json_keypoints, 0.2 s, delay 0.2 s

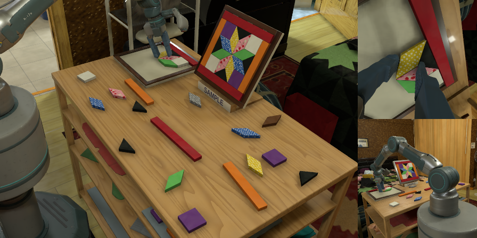R 762 -131 39, 15 -28 -95, 47 -82 32, 40. Base. Camera -348 -1160 840, 60 52 -61, 66 -75 2
{"arm": {"points": [744.0, -97.1, 153.2, 747.7, -106.0, 30.0, 775.9, -155.0, 48.7]}, "base": [0.0, 0.0, 0.000]}

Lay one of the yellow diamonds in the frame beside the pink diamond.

{"arm": {"points": [744.3, -97.7, 151.8, 744.3, -101.2, 26.5, 778.9, -160.9, 49.3]}}
